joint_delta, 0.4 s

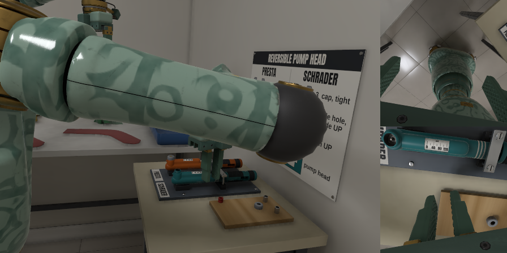R joints 84 52 -76 110 -137 114 123, 479 -246 71, 0 1 -100, 97 -24 0, 19. L joints 137 40 -98 105 163 -122 107, 439 174 320, 0 0 -100, 0 -100 0, 110. Torso joints 263. Base. Camera -16 -592 330, 74 63 -24, 65 -75 6

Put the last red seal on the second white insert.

R471527509479494474523500 B500500500
